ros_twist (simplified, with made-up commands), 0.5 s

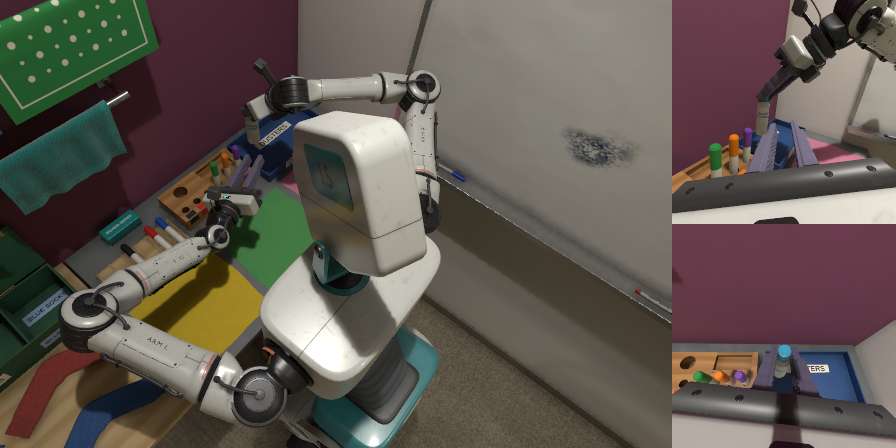R 596 -287 955, 70 -10 -71, -14 -99 0, 23. L 478 -174 931, 41 -91 -8, -86 -41 29, 26. Base. Camera -83 300 1799, 27 -46 -85, -78 -62 8

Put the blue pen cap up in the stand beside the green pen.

right_twist: {linear: {x: 0.000, y: 0.000, z: 0.000}, angular: {x: 0.00, y: 0.00, z: 0.00}}
right_gripper: {position: 0.000}
left_twist: {linear: {x: -0.068, y: 0.008, z: -0.084}, angular: {x: 0.54, y: 0.68, z: -0.37}}
left_gripper: {position: 0.026}
cmd_vel: {linear: {x: 0.000, y: 0.000}, angular: {z: 0.000}}
